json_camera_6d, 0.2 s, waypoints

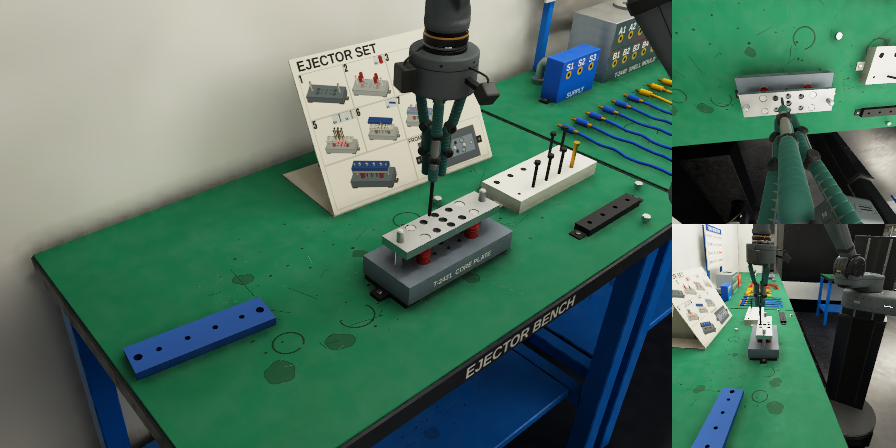R 155 -86 1083, 0 83 56, 19 -55 81, 11. Base. Camera 722, 0 -83 -56
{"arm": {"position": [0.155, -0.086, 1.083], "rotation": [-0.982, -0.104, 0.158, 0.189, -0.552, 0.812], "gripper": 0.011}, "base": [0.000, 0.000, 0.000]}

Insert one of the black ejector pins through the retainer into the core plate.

{"arm": {"position": [0.154, -0.086, 1.082], "rotation": [-0.982, -0.104, 0.158, 0.190, -0.554, 0.811], "gripper": 0.000}, "base": [0.000, 0.000, 0.000]}
